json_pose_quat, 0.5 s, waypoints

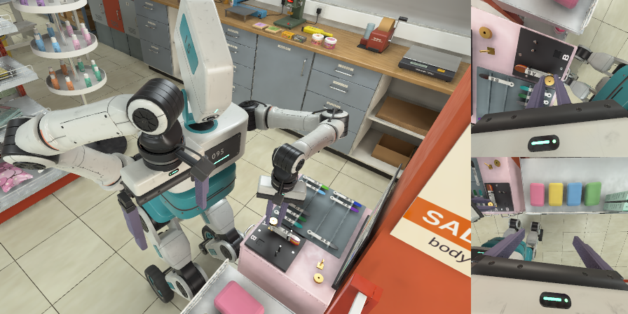R 337 -285 307, 0 0 -100, 0 -100 0, 128. L 372 34 48, 0 0 -100, -81 -59 0, 23. Base. Camera 645 -452 785, -51 54 -67, 69 72 6
{"right": {"position": [0.337, -0.285, 0.307], "rotation": [0.000, -1.000, 0.000, 0.000], "gripper": 0.128}, "left": {"position": [0.372, 0.034, 0.048], "rotation": [0.002, 0.892, -0.453, 0.000], "gripper": 0.023}, "base": [0.000, 0.000, 0.000]}

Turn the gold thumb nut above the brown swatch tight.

{"right": {"position": [0.336, -0.285, 0.307]}, "left": {"position": [0.371, 0.035, 0.048], "gripper": 0.033}}
